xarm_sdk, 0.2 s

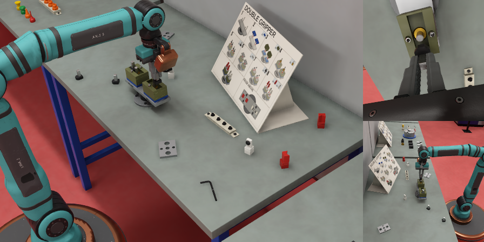R 558 -1 151, 0 0 -100, 100 0 0, 10. Base. Camera -164 -1333 1119, 41 67 -62, 82 -57 -8
arm.set_servo_cartesian([557.7, -1.4, 150.5, 179.9, 0.0, 90.0])
arm.set_gripper_position(81)
base.move(0.0, 0.0, 0.0)

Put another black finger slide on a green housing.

arm.set_servo_cartesian([558.2, -0.9, 149.0, 180.9, 0.0, 90.0])
arm.set_gripper_position(3)
base.move(0.1, 0.2, 0.0)
